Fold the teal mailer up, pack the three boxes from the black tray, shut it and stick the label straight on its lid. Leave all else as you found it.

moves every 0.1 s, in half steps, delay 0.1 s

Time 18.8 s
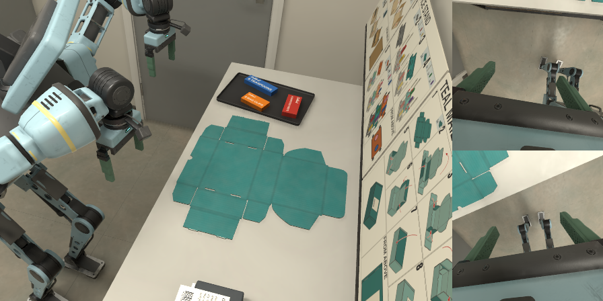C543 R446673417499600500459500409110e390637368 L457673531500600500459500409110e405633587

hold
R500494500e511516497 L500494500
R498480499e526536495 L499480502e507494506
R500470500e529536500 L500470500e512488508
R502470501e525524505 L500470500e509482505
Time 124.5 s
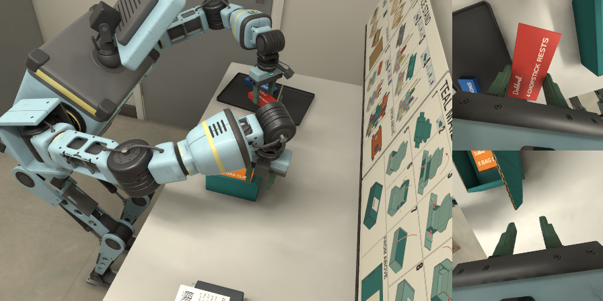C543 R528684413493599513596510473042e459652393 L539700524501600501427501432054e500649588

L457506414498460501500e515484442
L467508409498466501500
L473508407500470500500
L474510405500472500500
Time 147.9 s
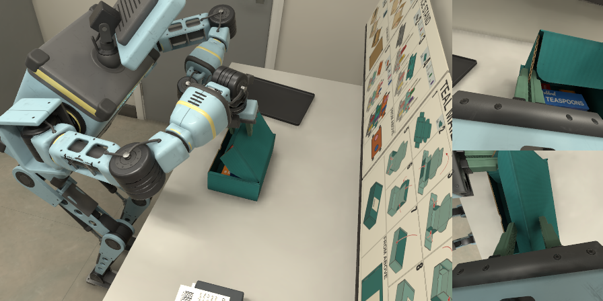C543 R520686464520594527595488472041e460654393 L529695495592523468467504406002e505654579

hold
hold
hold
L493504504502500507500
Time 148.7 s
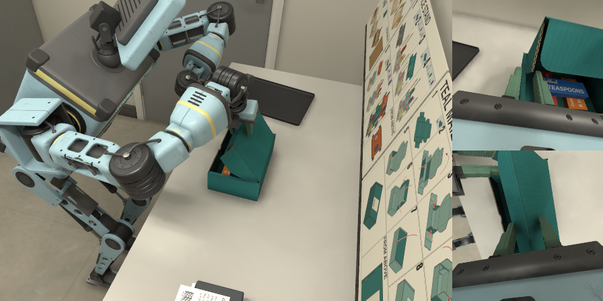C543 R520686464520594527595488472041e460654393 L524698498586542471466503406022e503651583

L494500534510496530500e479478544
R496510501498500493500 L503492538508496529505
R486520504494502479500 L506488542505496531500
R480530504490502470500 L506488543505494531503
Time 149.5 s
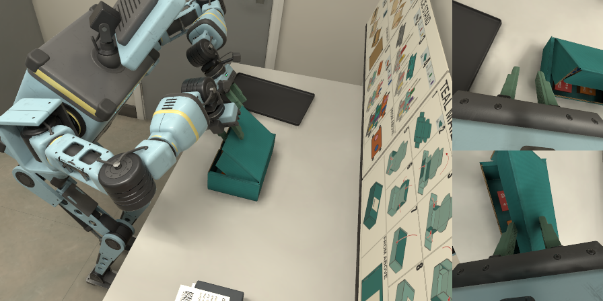C543 R514693466548586518587457474041e456656387 L525695513565574481471500404030e494647600

R487536502489500467500e497508495
R489538503489500467500e501516496 L500500500500500500500e502506501
R491538502489500467500e506522500
R495530503493500475500e506522502 Le500502500
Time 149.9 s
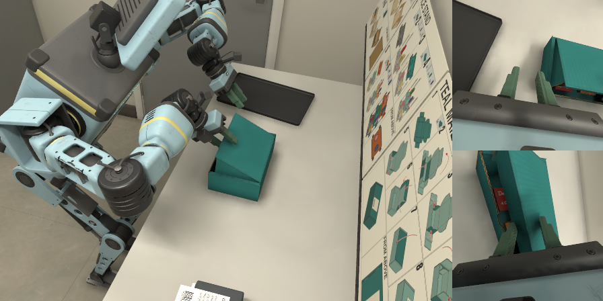C543 R511702466570570511571432479041e455659385 L524695513564574481471500404030e494648600

R498514501
R499504502499498498500
L500502500
hold
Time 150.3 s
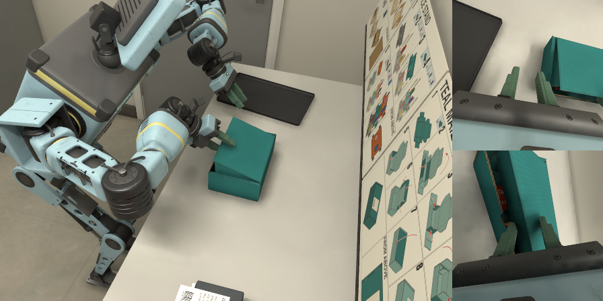C543 R511703467574566511567428480041e455661385 L525695513564574481471500404030e494647600

R502502501501500502500
R502500501504500514500
R504498501507500525503
R508496502509502532500
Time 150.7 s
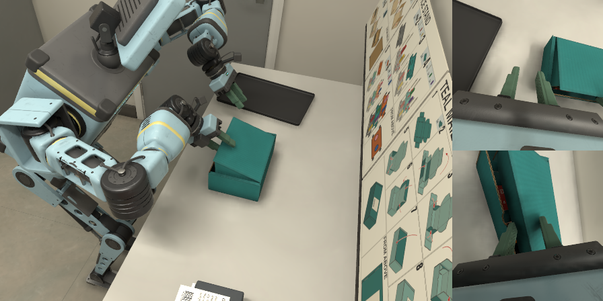C543 R511703467567573513573436478044e455660385 L524695513564574481471500404030e494647600

R506496502511502534500
R499498504511500534500
R492500506509500532509
R483510508507500525500e501496502
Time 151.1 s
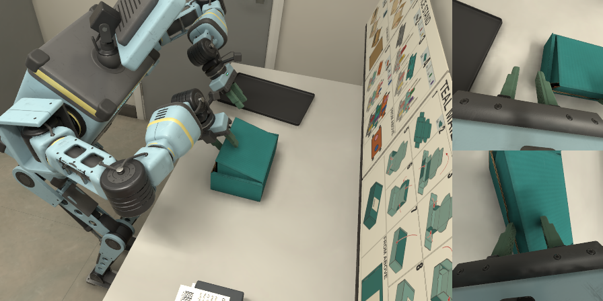C543 R511702467547586518587458474054e456659386 L525695513564574481471500404030e494647600

R477520508506500516520
R479530506
R491536503500500500500
R496532501
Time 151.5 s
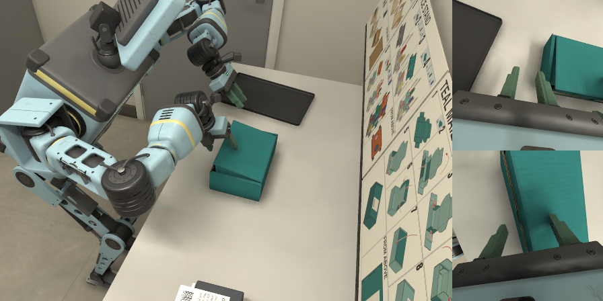C543 R507707469541589520589465473074e456660386 L524695513564574481471500404030e494647600

R498522499
R500516500
R500516500
R500512500
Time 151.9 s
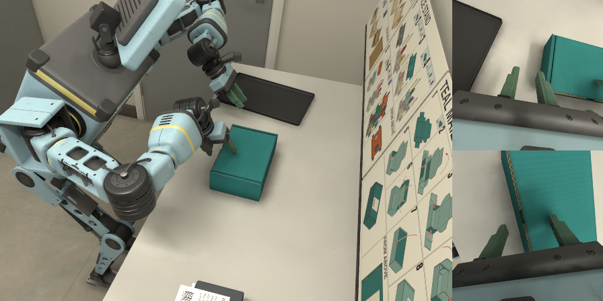C543 R507712469542589520589464473074e456663386 L525695513564574481471500404030e494647600

hold
R500506500
hold
R498500499 L502500501500502500494
R494466500 L509494498501516502500
R488428497500500500496 L515486498503532505493
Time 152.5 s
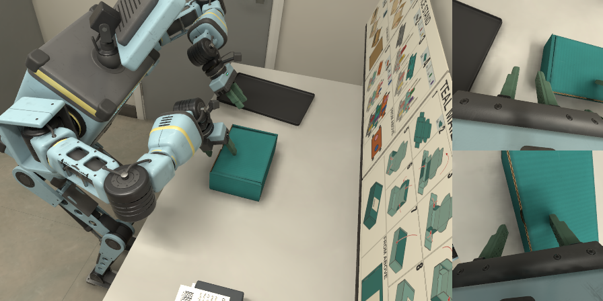C543 R506711469542589520589464473074e456662386 L525695513564575480469500405024e493648602

R482424470497500495500 L518482501503540505500
R479446437494502492496e452470457 L519482499503542505494
R478470412492504491500e438486442 L520484497505542506500
R479490402491504489496e427498437 L519482499505542504496
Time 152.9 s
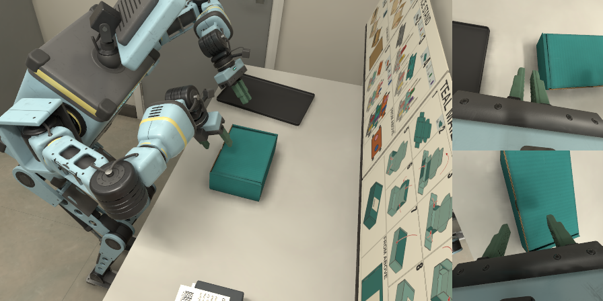C543 R502697459546587517587459473066e447656377 L529691513552578464443501418012e489651609

R480498398491504489500 L519482499503542503500
R478498398489504488496 L518484501503542505495
R478496400489504488500 L516484501505542506500
R480498400491504489496 L516484503505540504500
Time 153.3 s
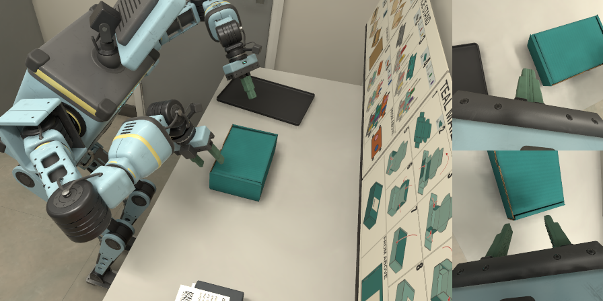C543 R497696437554584509583450474058e428659364 L533688513536580453420500440000e488653611

R478498398491504489500 L510488501503528503500e503498497
R478498400489504488496
R475496401489504488500
R473496402491504489496
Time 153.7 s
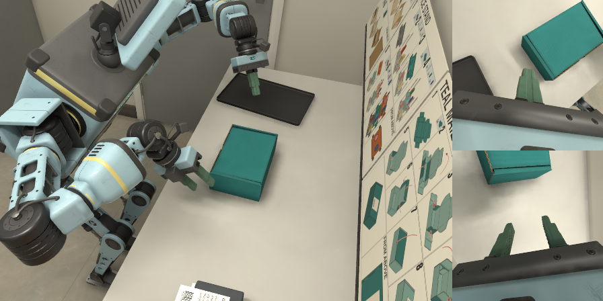C543 R493695415561579501577441476050e406664356 L535686514526582449411500454000e488653611

R469496401491506489500
R466498402491504489496
R464496404491504487500
R463496406491504487496
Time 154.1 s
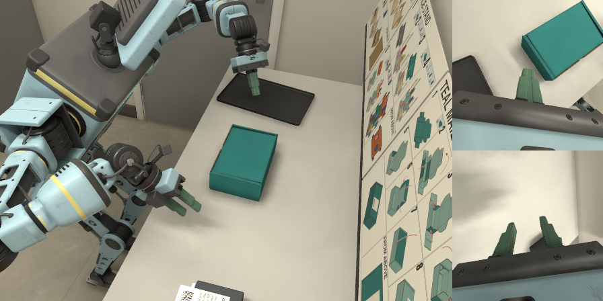C543 R485695393568573494571433478042e382670355 L535686514526582449411500454000e488653611

R463496406489504488500
R464496404489506488496e412522522 Le500500500
R464496404491506489500e417524526
R464496404491504487496e427520528
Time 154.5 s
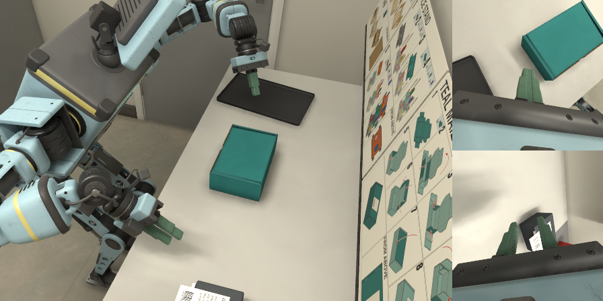C543 R477694372574566487563425481034e362674360 L535686514526582449411500454000e488653611

R462498403489504488500e432516532
R465496408489504488500e445516530
R478496441494502492500
R492498479
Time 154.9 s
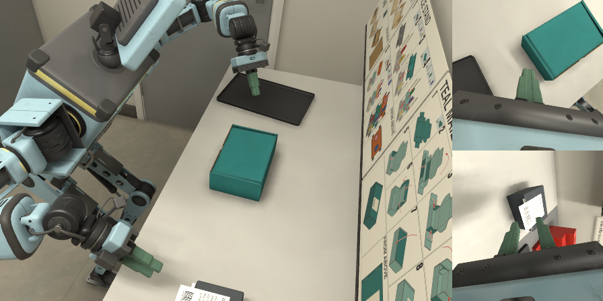C543 R470693352579558480556418485030e350677366 L535686514526582449411500454000e488652611

hold
hold
hold
L500500500
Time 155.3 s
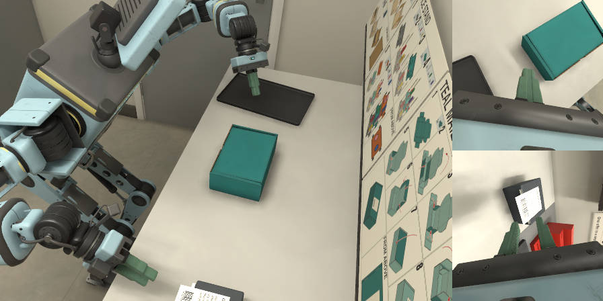C543 R469693351580557480555418486030e350677366 L535686514526582449411500454000e488653611

hold
R501500502
hold
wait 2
R514522494496502484500
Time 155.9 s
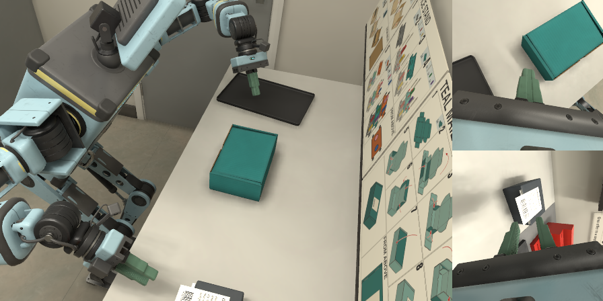C543 R469693352580557480555418486030e350677366 L535686514526582449411500454000e488653611

R528544490492502471500
R531552488491500466500
R533550489491498468500e506536502
R545540488494498477500
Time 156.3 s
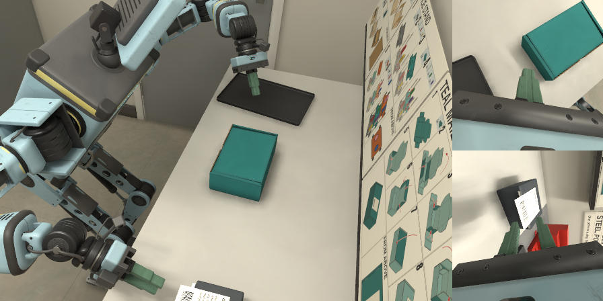C543 R475702349589539477538408490030e349681367 L535686514526582449411500454000e488653611

R558528488497498489500
R543516490499500496500
R516506496
R500500500
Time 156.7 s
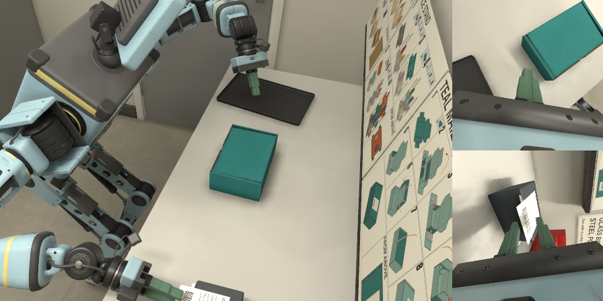C543 R484707347592531477530405492030e357683363 L535686514526582449411500454000e488653611

hold
hold
R500500500500500500470
R500500500
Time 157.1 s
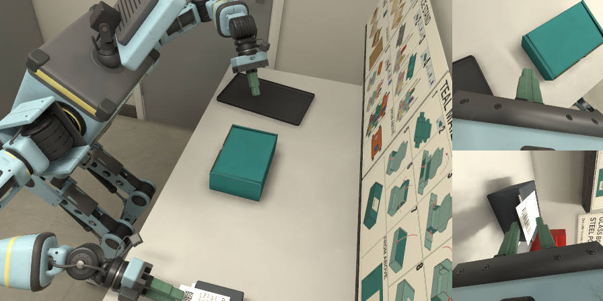C543 R484707347592531477530405492030e357683363 L535686514526582449411500454000e488653611

hold
hold
hold
hold
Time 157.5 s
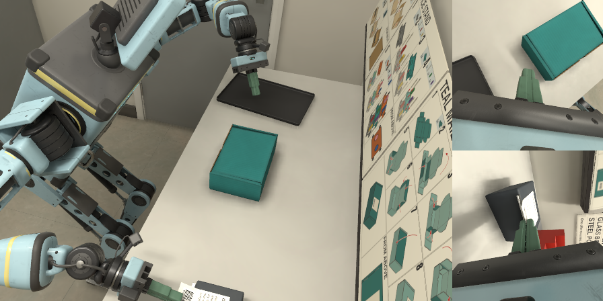C543 R485706347593530477529405493000e357683363 L535686514526582449411500454000e488653611

hold
hold
R491480503
R482454505
R475442507
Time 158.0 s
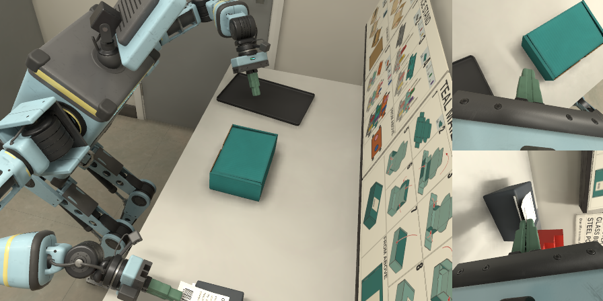C543 R484703347592530477529405492000e357683363 L535686514526582449411500454000e488653611

R477440506
R482440505
R484444504
R489466501
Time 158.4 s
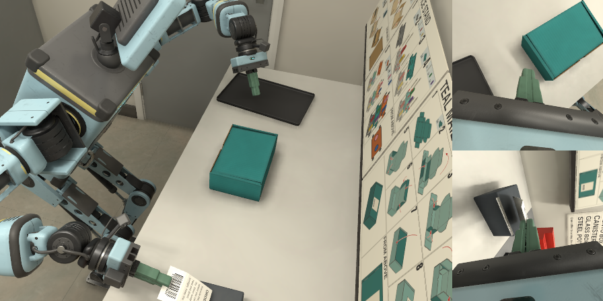C543 R479688349592531477530405492000e351679365 L535686514526582449411500454000e488653611

R496488499
hold
hold
hold
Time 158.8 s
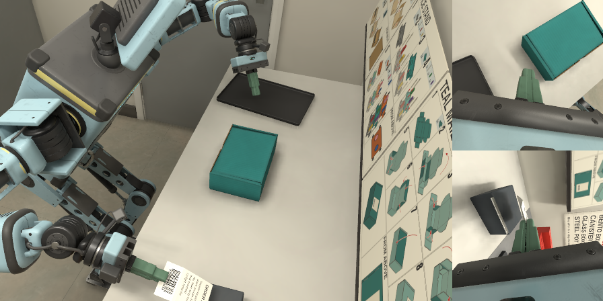C543 R478687349592531477530405492000e351678365 L535686514526582449411500454000e488653611

hold
B496500500
B485500500
B475500500
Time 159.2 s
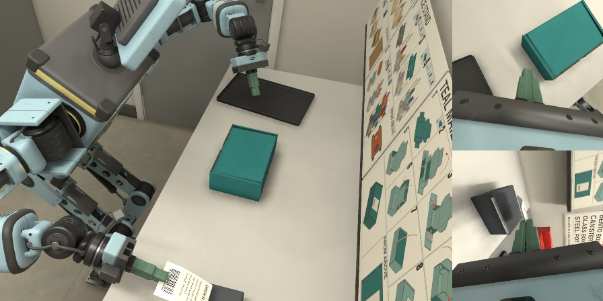C543 R477687349592531477530405492000e348678366 L534686514526582449411500454000e486653611

B473500501
B483500501
hold
R511506499
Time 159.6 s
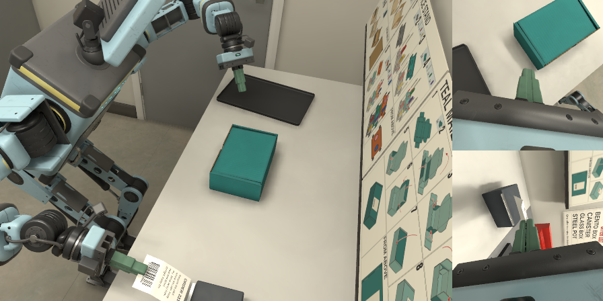C543 R468686352592531477530405492000e341678368 L524685517527582449411500454000e478653614

hold
hold
hold
hold
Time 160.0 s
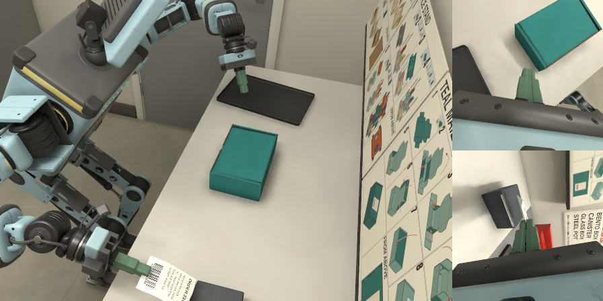C543 R469687352592531477530405492000e341678368 L525686517526582449411500454000e479653613

hold
hold
R527500537 L517508472
R555500575 L536518442
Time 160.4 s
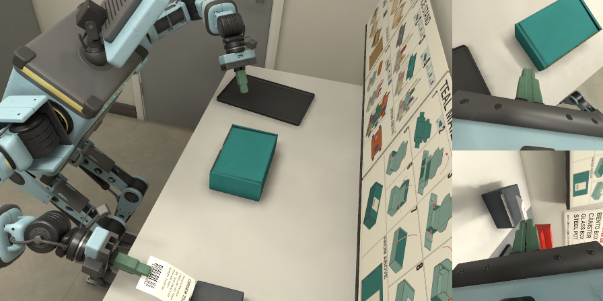C543 R471687355592531477530405492000e344678367 L527686514527582449411500454000e480652611

R566502586500502500500 L544524430
R564500588 L544522430
R559498588 L541520431e536494429
R559500590500502500500 L541520433
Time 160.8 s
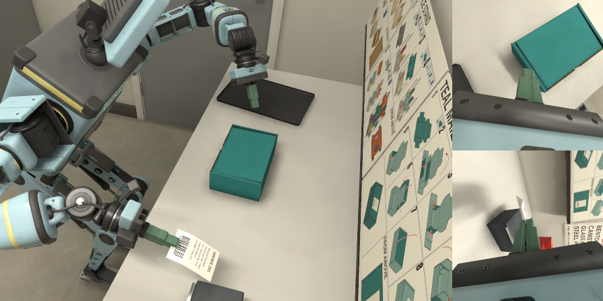C543 R485687374592531476530405492000e362674360 L536691499526582450411500454000e489652596

R556500592 L541520431
R554500591 L540520437498498499500
R554500593e622464503 L525512459e512510466
R551500594e626460512 Le505502485
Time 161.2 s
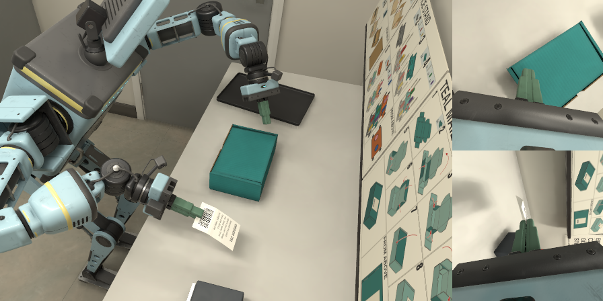C543 R497687394592531475530405492000e388667357 L544696486526582449412500453000e494654583

R546498597500502500500e628468525
R541502600e625474535
R535500600e618476545
R526500602e613480556
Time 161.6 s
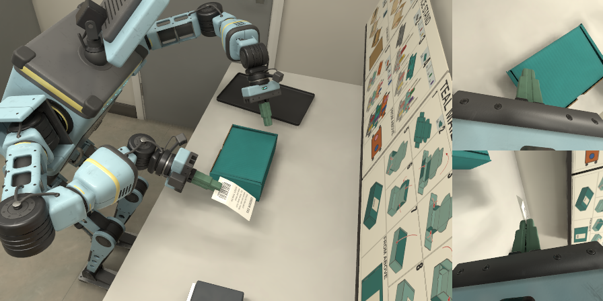C543 R507687416592531474530405492000e416660365 L544695486527582449412500453000e494653583

R523500605500502500500e610484564
R523500605e606488573
R524502603e595488580
R521502604e588494589
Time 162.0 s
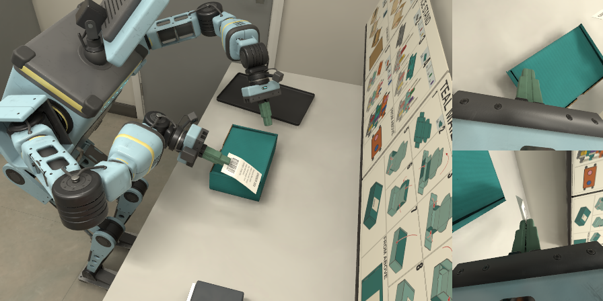C543 R512687439591531473529405491000e439657381 L544695486527582449412500453000e494653583

R521502604500502500500e581498593
R523498605e572496596
R523500605e562496602
R521500598
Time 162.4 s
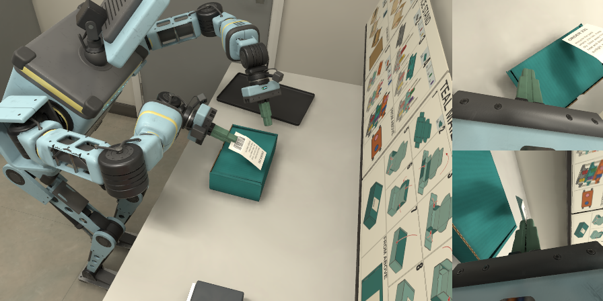C543 R517687462591530472529405491000e455657402 L544695486527582449412500453000e494653583

R512500560499500502500
hold
hold
hold
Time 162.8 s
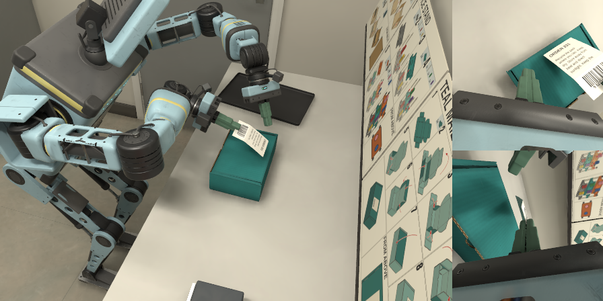C543 R518687469591531472530405491000e458657410 L544695486527582449412500453000e494653583

hold
hold
R501530502
R501558502 L499500496
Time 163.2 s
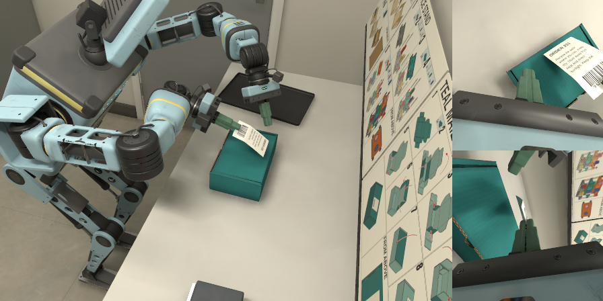C543 R518689470591531472530405491000e459658410 L544695486527582449412500453000e494653583

R494560505 L493504475
R488548505 L485508454
R486542504e505518510 L481510444
R489540503 L481510444
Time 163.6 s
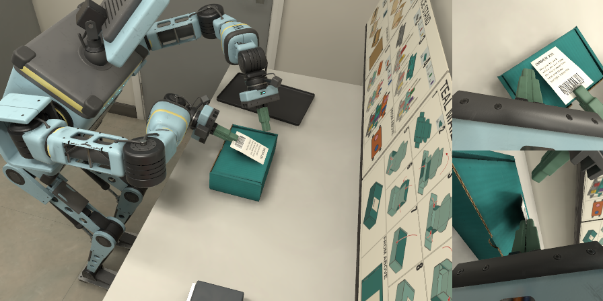C543 R517700471591531472530405491000e460664411 L542696479527582449412500453000e495653579

R493524502 L481510444e506494452
L481514444e503494453
L483524453
R500500500 L485536466
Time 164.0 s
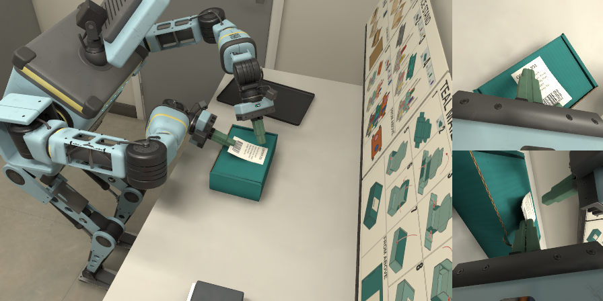C543 R515704471591531472530405491000e461667412 L537700466527582449412500453000e497653567

L492540483
L497536495
L500522500
hold
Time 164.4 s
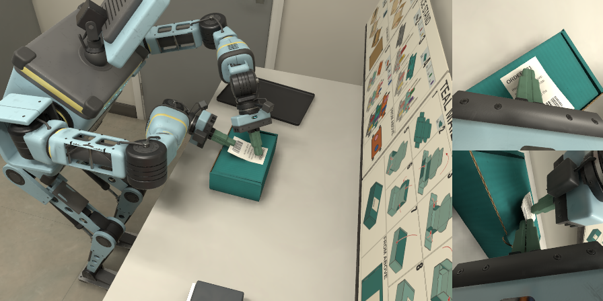C543 R516704471591531472530405491000e461667412 L536706464527581449412500453000e498656565

hold
R500494500
R502488499500500500516
R501490498
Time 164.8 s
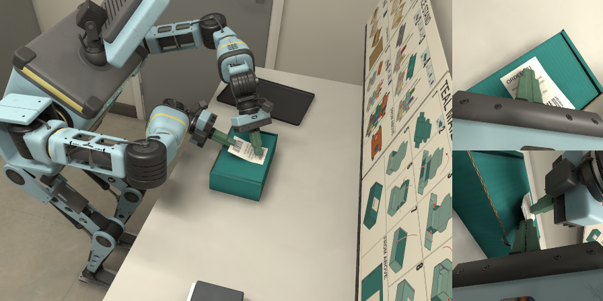C543 R516703471591531472530405491005e460666412 L536706464527581449412500453000e498656565

hold
hold
R494498500
R471498506502500501500
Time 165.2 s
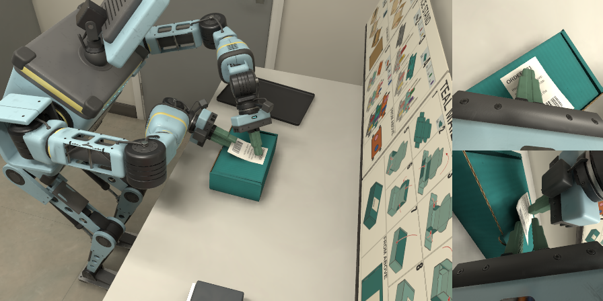C543 R515702471591531472530405491016e460666411 L536706464527581449412500453000e498656565

R448494507501500502500e501492504
R447482489503500509500
R460468467506502516500 L498508499
R466462454506502521500e472464448 L493496502
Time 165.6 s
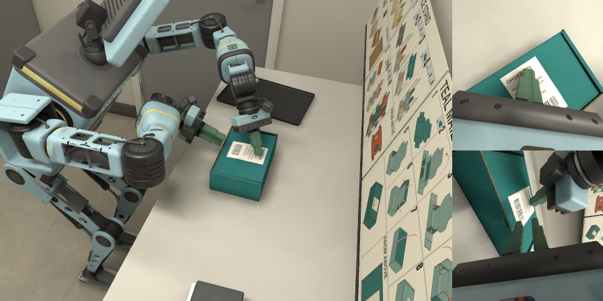C543 R505698468589538473536407489016e458663407 L536706464527581449412500453000e497656565

R466460454504500520500e463440447 L484486504e500494500
R463458456505500518500e455424449 L465486513e497484518
R462460453505500518512e451438448 L449498518e493480525
R465464448503500511500e449464445 L463510514
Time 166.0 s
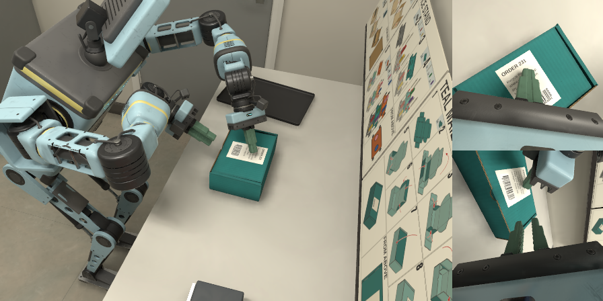C543 R497689458582551475549414485022e449650396 L529704466527582449412500453000e497652569

R471472443503500505518e450488443 L484524506
R472474440e445492440 L496518499
R473476444 L498506499
R483484466 L494496500502500501500
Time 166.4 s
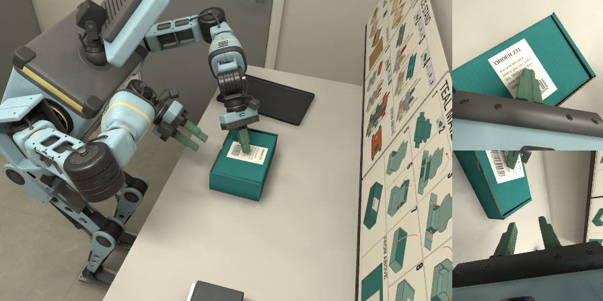C543 R490683446581553476551415484040e437647383 L527707467527581449412500453000e497653570

L484486504
R502500501 L466486511
L451498517
L463514512
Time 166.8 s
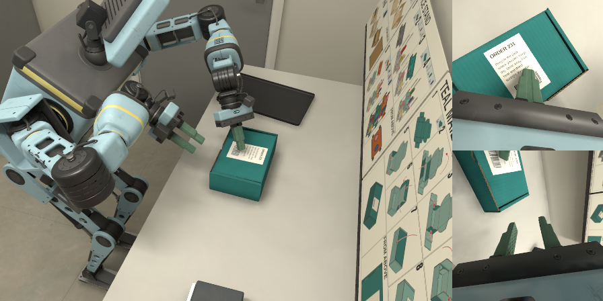C543 R490683444581553475551415484040e436647381 L520705469527582449412500453000e496651573

L486522506
L498516501
L500508500
hold
hold
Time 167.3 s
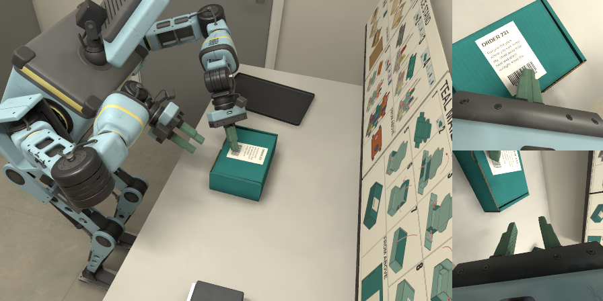C543 R490683444581553475551415484040e436647382 L518707469527581449412500453000e496652574

hold
hold
R501500498
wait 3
L501476519502500501510e492484519
L503444538502500501516e485472535
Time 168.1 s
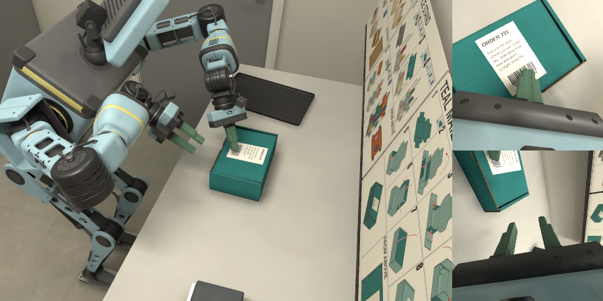C543 R490683444581553475551415484040e436648381 L518707470527582449412500453000e495650575

L507436561e480476561
L509454576499500502512e477486572
L513464583
L512464585500502500512
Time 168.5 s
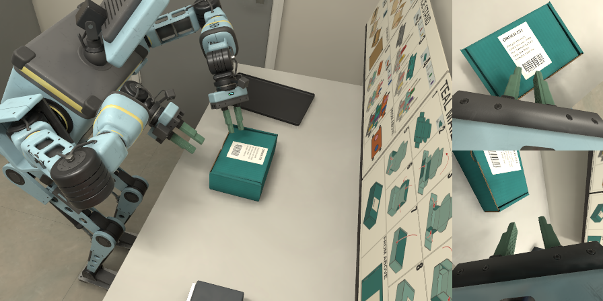C543 R490683444581553475551415484040e436648381 L519695484527582449412500453028e490647590

L512464585
L511466576
L507480546
L502494515e490492512
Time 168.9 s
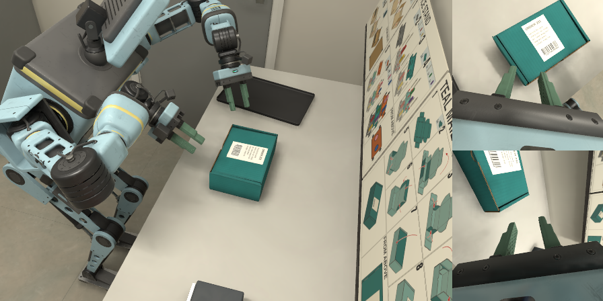C543 R490683444581553475551415484040e436648381 L522687502527582449411500453040e484649603

Le498494499
hold
hold
hold
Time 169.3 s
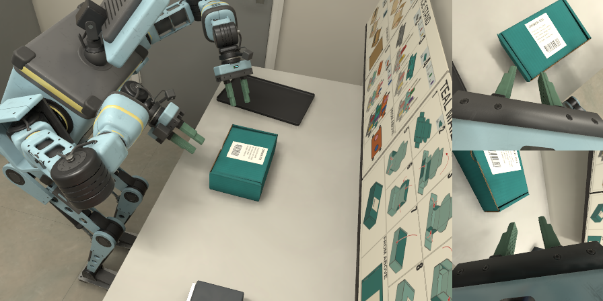C543 R490683444581553475551415484040e436647381 L522687502527582449411500454040e484648604

hold
hold
hold
hold
